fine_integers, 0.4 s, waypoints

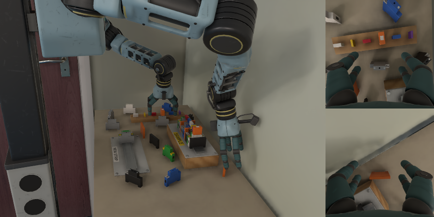R 487 -200 68, 21 -17 -96, -62 -78 0, 91, tips 19 -54 131, 19 53 131, -19 53 131, -19 -53 131. L 399 209 68, 8 26 -96, 95 -30 0, 92, tips 19 54 131, 19 -54 131, -19 -54 131, -19 54 131. Base. Camera -5 -832 542, 34 86 -39, 94 -35 3
48663,-19999,6827,28576,-9924,3981,9136,1858,-5415,13118,1857,5341,13148,-1857,5339,13148,-1857,-5340,13149,39922,20884,6758,-23862,-17491,-3365,9158,1854,5417,13093,1857,-5361,13135,-1857,-5354,13076,-1857,5401,13116,0,0,0

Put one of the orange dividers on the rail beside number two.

48662,-20009,6827,28576,-9926,3979,9192,1857,-5435,13053,1857,5380,13140,-1857,5379,13141,-1857,-5379,13141,39810,20870,4259,-23777,-17586,-3339,6814,1854,4217,13093,1857,-4262,13135,-1857,-4054,13076,-1857,4201,13116,6,-4,-1
